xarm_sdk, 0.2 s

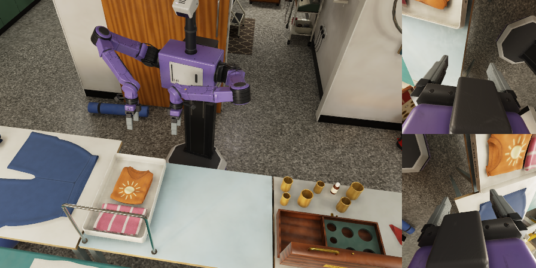R 433 -195 1013, 30 6 -95, 93 19 30, 94. L 384 41 1013, 29 6 -95, -93 -19 -30, 94. Base. Camera 1430 549 2215, -64 -22 -73, -34 94 1
right.set_servo_cartesian([433.0, -194.9, 1013.0, 162.4, 0.2, 101.6])
right.set_gripper_position(850)
left.set_servo_cartesian([384.5, 41.0, 1012.8, -162.5, -0.1, -78.4])
left.set_gripper_position(850)
base.move(0.0, 0.0, 0.0)

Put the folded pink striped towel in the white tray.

right.set_servo_cartesian([435.7, -194.8, 1011.7, 162.6, 0.1, 101.6])
left.set_servo_cartesian([387.2, 40.9, 1011.5, -162.8, -0.1, -78.4])
base.move(0.3, 0.0, 0.0)
